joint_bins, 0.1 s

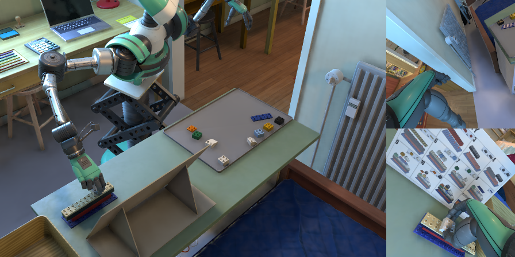R joints 84 133 -88 92 119 -44 -28, 226 -719 84, 0 0 -100, 92 -39 0, 25, tips 15 26 124, 24 66 125, 7 66 125, -10 43 56, -22 42 51. L joints 6 55 56 129 74 -110 10, 362 436 211, 0 0 -100, -100 0 0, 96, tips 15 12 123, 21 -106 124, 4 -106 125, -13 -107 122, -28 -104 102. Torso joints 172. Base. Camera 876 -1442 1115, -29 71 -64, 92 38 1

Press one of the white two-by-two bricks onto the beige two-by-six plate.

129 128 127 128 128 129 128 29 128 128 128 128 128 128 128 128 128 128 128 128 128 128 128 128 128 128 128 128 128 128 255 128 128 128 128 128 128 128 128 128 128 128 128 128 128 128 128 128 128 128
